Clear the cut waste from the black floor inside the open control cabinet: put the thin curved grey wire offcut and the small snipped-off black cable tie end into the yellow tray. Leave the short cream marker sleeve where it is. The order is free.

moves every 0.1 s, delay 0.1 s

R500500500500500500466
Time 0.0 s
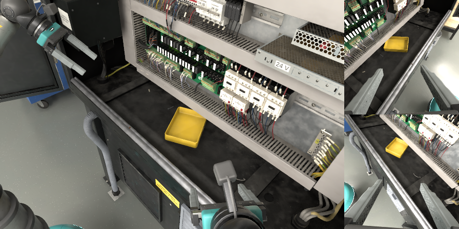C543 R526609313504566575599489505080e465597246 L441606417574566486484498401080e346610419

R498502506500501500500
R496506515500502500500
R493511527500504501500
R490514537500506502500
R488516544500507502500
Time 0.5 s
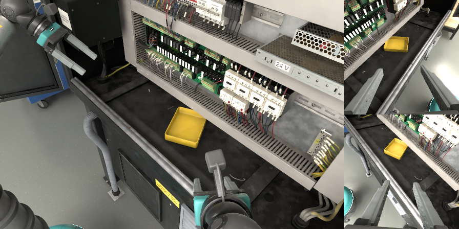C543 R523613324507566575600490499046e464599247 L441606417574566486484498401080e346610419

R487517547500507501500
R487518548500507501500
R487518549500508502500
R487518549500508502500e512508520
R487518549500508501500e511516527
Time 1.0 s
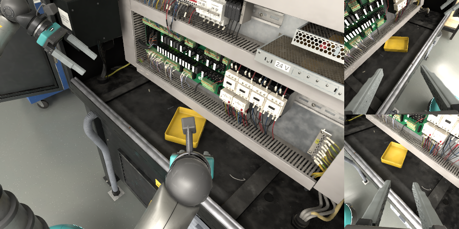C543 R517623349516567572599493485046e469602253 L441606417574566487484498401080e346610419

R487518549500508501500e509522534
R487518548500508502500e506526540
R487518548500507502500
R487519549499507502500
R487518548499508501500
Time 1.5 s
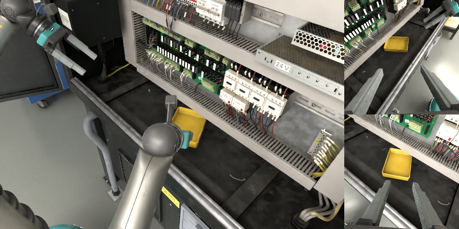C543 R511633375523569569596496472046e472615275 L441606417574566487484498401080e346610419

R487518548500508501500
R487518548500508501500
R488519548499508502500
R487519548499508502500
R487519547500508501500
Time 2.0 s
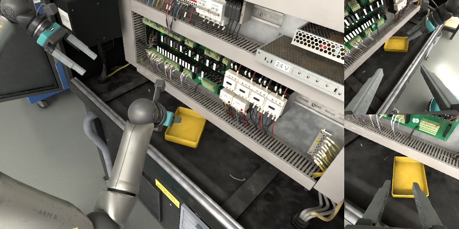C543 R504643402531570564591498458046e467623301 L441606417574566487484498401080e346610419

R487519547500507501500
R486519548500507502500e496491543
R485518546499507502500e510478538
R488516541499506502500e512473536
R492513531500505501500e505478530
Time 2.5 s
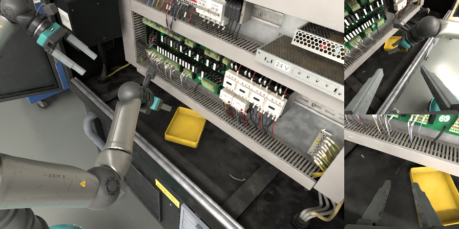C543 R497652426538572559585499447046e466617324 L441606417574566486484498401080e346610419

R494509521500504501500e500486522
R497505511e499493512
Re500497504
R500501500
hold
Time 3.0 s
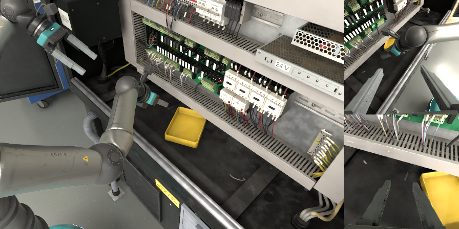C543 R496654432539572557583500444046e466613330 L441606417574566486484498401080e346610419

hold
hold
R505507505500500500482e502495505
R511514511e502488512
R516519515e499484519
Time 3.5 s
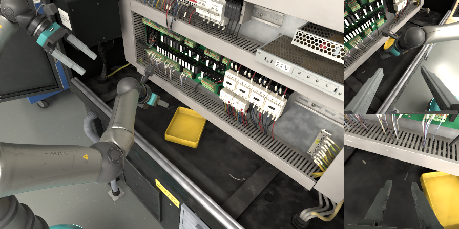C543 R499657434539572557583500444033e467610333 L441606417574566486484498401080e346610419

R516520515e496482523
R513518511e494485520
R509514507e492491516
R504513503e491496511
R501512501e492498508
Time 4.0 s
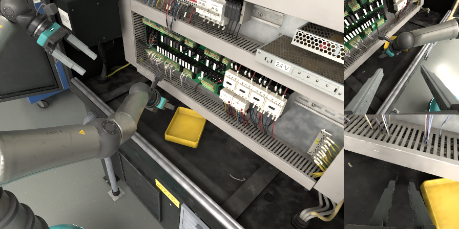C543 R505666439540572557582500443028e463604343 L441606417574566486484498401080e346610419

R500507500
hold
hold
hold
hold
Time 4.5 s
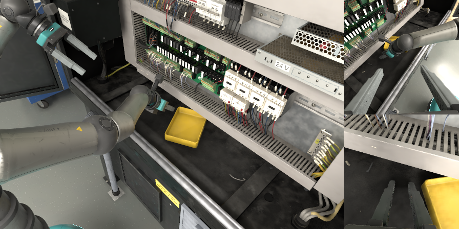C543 R505667439540571557582499443028e462604343 L441606417574566486484498401080e346610419

R496496502500498501508
R492488504500497501500
R484479509500495500500
R477477513500493500500
R473483516500493500500
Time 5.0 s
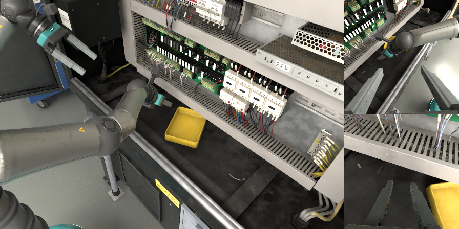C543 R499660443535572560586500449036e465603342 L441606417574566486484498401080e346610419

R472490516500494500500
R476495513500495500500
R484497509
R493499504500499501500
hold
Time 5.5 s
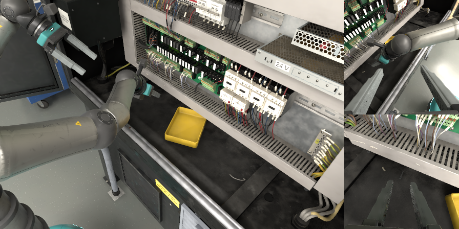C543 R488657449531572562590500456036e461601346 L441606417574566486484498401080e346610419

hold
hold
hold
R500499500
Re502502499 Le502501502
Re504504499 L500499500e503503504
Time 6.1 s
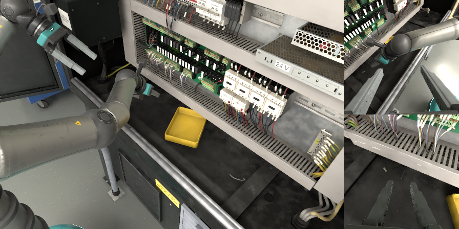C543 R489657449531572562590500456036e462602346 L441606417574566486484498401080e346610419

Re505507498 Le504505505
R500499500e505509498 Le506506506
Re506511498 Le507507507
R501499500e507511498 Le508508508
Re507512498 Le508509509
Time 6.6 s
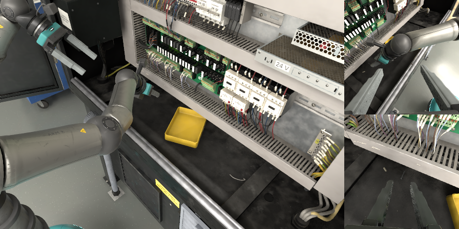C543 R489657449531572562590500456036e465607345 L442606417574566486484498401080e349614422

Re507513499 Le509509509
Re506513499 Le509509509
Re506513499 L500500500e509508508
R501500500e505512500 Le509508508
Re505512500 Le509507508
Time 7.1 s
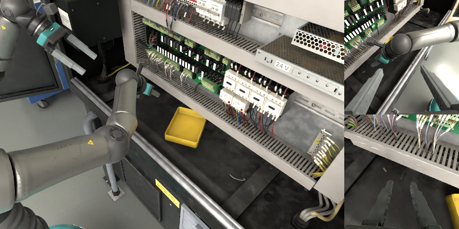C543 R489657449531572562590500456036e468614344 L442606417574566486484498401080e354618426

Re505512501 Le510507508
Re504512501 L499500500e510507507
Re503510501 Le509507506
R500500501e503508501 Le507505504
R500501500e502506501 L500501500
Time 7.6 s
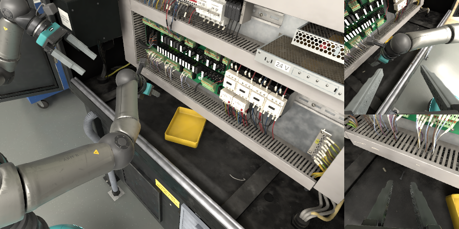C543 R489657449531572562590500456036e470619344 L441606417574566486484498401080e359622430

Re501504500
hold
hold
hold
hold
R503506507500500499492
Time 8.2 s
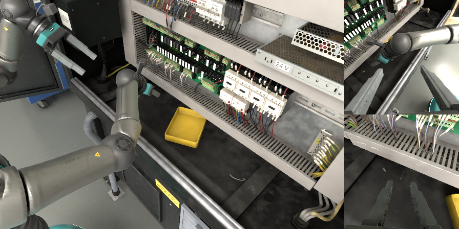C543 R489657449531572562590500456036e471620344 L441606417574566486484498401080e360622430

R506512514
R508516519
R508517519
R505516514
R503513508
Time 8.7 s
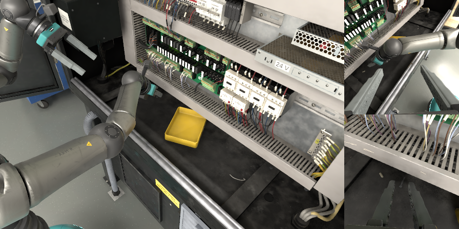C543 R492664457531572562590500456028e461618353 L441606417574566486484498401080e360622430

R502512504
R501510502
R500506501
hold
L501501501
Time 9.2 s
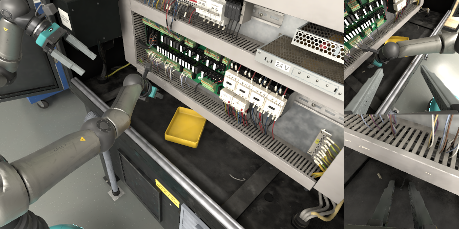C543 R493667458532571562590499456028e457617356 L441606417574566486484498401080e360622430

hold
R500506500499500501472
hold
hold
hold
hold
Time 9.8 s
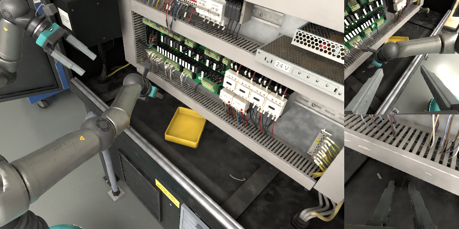C543 R493667458532572562589499455028e457617356 L441606417574566486484498401080e360622430

hold
hold
R494506503
hold
hold
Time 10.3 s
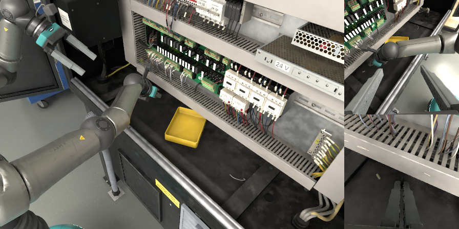C543 R493667458532572562589499455005e457617356 L441606417574566486484498401080e360622430

R498506499500500501500
hold
hold
hold
R498497495498502502500
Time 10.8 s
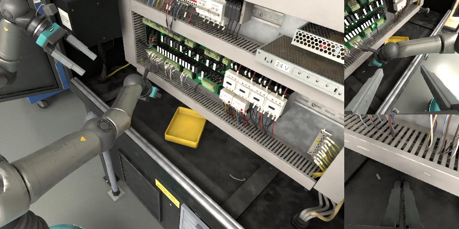C543 R493667458532571563589499455005e458617356 L441606417574566486484498401080e360622430

R499487489498504502500
R504474482498506501500
R508470474497507502500
R516475468497509502500
R524484463497510502500
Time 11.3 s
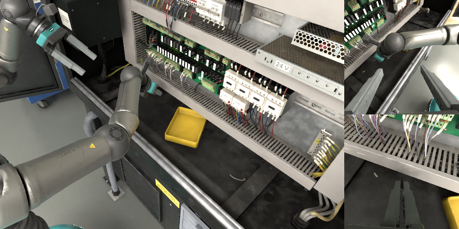C543 R496656447537575556584500445005e470617347 L441606417574566486484498401080e360622430

R531493460497510502500
R535500460497510503500
R537503460497510503500
R536503461497509502500
R533502463497508501500
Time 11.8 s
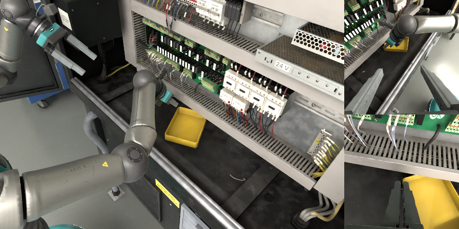C543 R514655426542579545572500431005e481618332 L441606417574566486484498401080e360622430

R529502467497508501500
R522502476498506501500
R515501484499504501500
R508500492
hold
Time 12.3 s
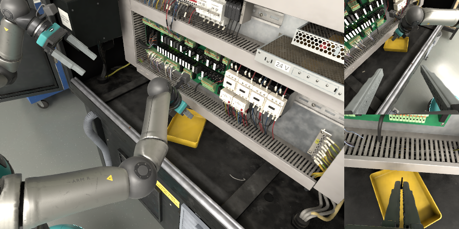C543 R524655414545581539566500425005e485618325 L441606417574566486484498401080e360622430

hold
hold
hold
R499511500
R499521500
R500525500
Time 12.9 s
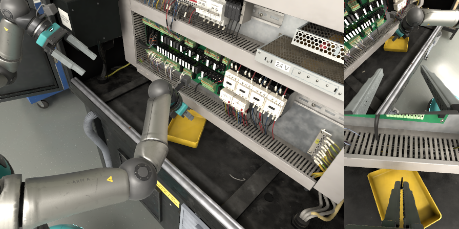C543 R524661414545581539566500425005e484620325 L441606417574566486484498401080e360622430

R500520500
R500513500
R500505500500500500511
hold
R500501500
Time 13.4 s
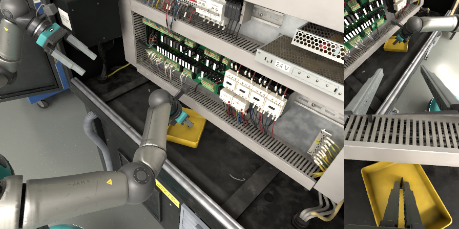C543 R524666414545581539566500425016e483622325 L441606417574566486484498401080e360622430

hold
hold
hold
R500491499500504500524
R502482498500507500500
R504475494500511500500
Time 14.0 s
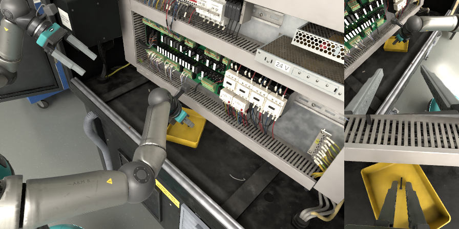C543 R524662414547581536562500421025e483621326 L441606417574566486484498401080e360622430

R508475488500514500500
R514481479500516499500
R520489470499517499500
R523497464500517500500
R525501461500517500500
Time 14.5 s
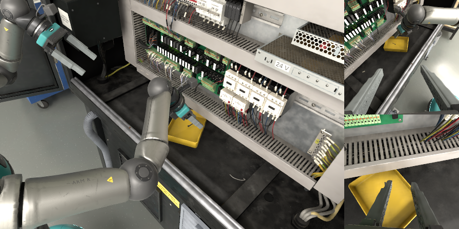C543 R532654401556580522537500407040e486617322 L441606417574566486484498401080e360622430

R525504460500517500500
R525503460500517500500
R525503460499517500500
R525503460499517499500
R525503460500517499500e506496485
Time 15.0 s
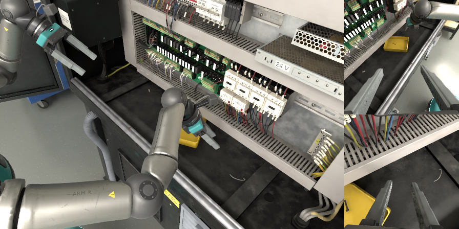C543 R546655377560580501503500400040e489618313 L441606417574566486484498401080e360622430

R524502460500517500500e506494486
R522502463500516500500e504496489
R518502469500513500500
R514502477500510500500
R509501485500507500500
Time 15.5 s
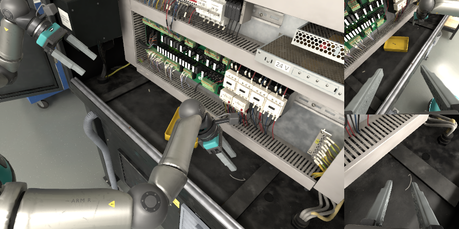C543 R555656361559580488480500402040e491616307 L441606417574566486484498401080e360622430

R504500493
hold
R500500500
hold
R501501499499500500488
R503507496
R506513494
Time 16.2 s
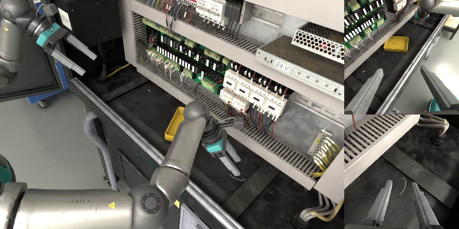C543 R556657359559580486477500403034e491616307 L441606417574566486484498401080e360622430

R508518491
R508519491
R506517494
R504513497
R501511499
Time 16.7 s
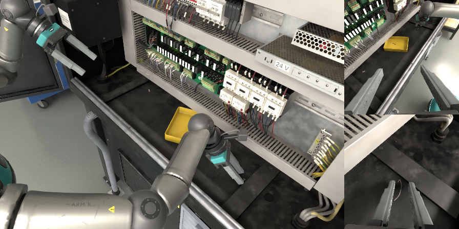C543 R560665355559580485477499403028e490619306 L441606417574566486484498401080e360622430

R501513499
R501514499
hold
hold
R501509499
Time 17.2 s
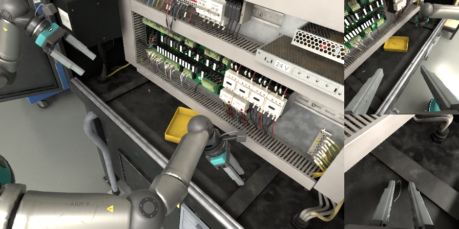C543 R560665355560578484477499403028e490619306 L441606417574566486484498401080e360623430

R501505499501500502472
R501504499
hold
hold
hold
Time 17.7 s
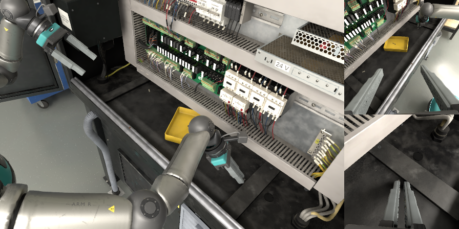C543 R560666355559579485476499403000e490619306 L441606417574566486484498401080e360622430

hold
hold
hold
R499494500501503500540
R497487501501506501500
R493481504501509502500e502487512
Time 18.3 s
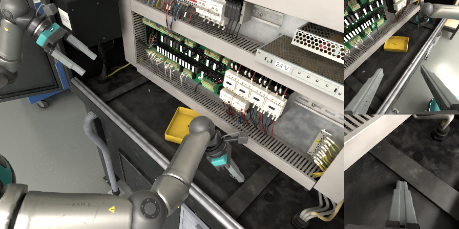C543 R560665355558580484474500403005e490618307 L441606417574566486484498401080e360622430

R489479505500512502500e502482516
R485482507500512502500e501483517
R483487508500511502500e499487516
R485492507501509502500e499491513
R489495505501507502500e499493509
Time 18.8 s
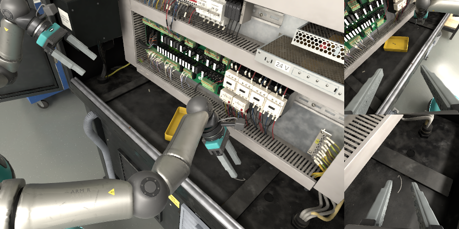C543 R553656358551582474455500411040e491611314 L441606417574566486484498401080e360622430

R494498503500503501500
hold
hold
hold
R505506497500500500488
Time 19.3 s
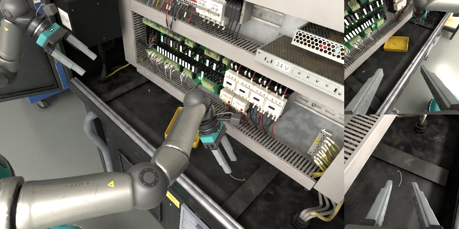C543 R551655359549583473452500412040e490610316 L441606417574566486484498401080e360622430

R510513494
R513518492
R513518493
R509515495
R505512498
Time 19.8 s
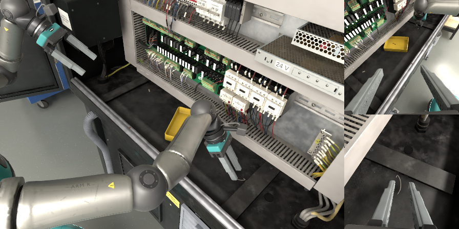C543 R556663356549583472451500413028e490613316 L441606417574566486484498401080e360622430

R502511499
R501510500
hold
hold
R500500500
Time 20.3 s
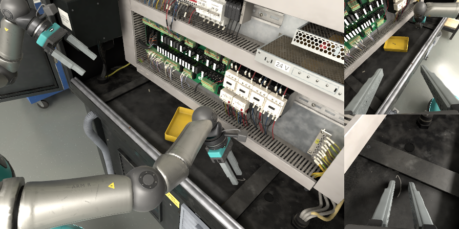C543 R557667356549582473452500412028e489614317 L441606417574566486484498401080e360622430

hold
hold
R500503499
R500506500
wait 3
R500505500500500501472
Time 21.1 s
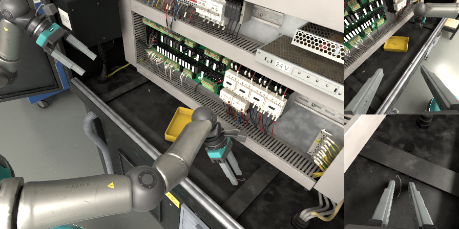C543 R557667356550582472452500413028e489614317 L441606417574566486484498401080e360623430

hold
hold
hold
hold
hold
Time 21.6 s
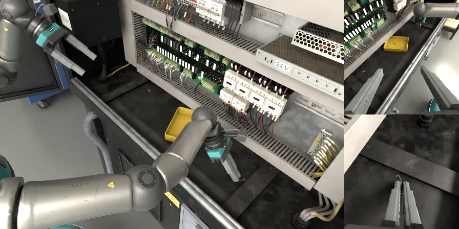C543 R557667356550582472452500412004e489614317 L441606417574566486484498401080e360623430

hold
hold
R498497502500496500500
R495488506500492500500
R491476513500488500500
R487471519500484500500
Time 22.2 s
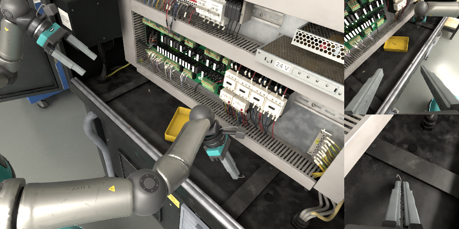C543 R555662359552582478461500408004e490613313 L441606417574566486484498401080e360622430

R483474525500482500500
R479481528500482500500
R475490533500481499500
R473497536501481499500
R471501538501481500500
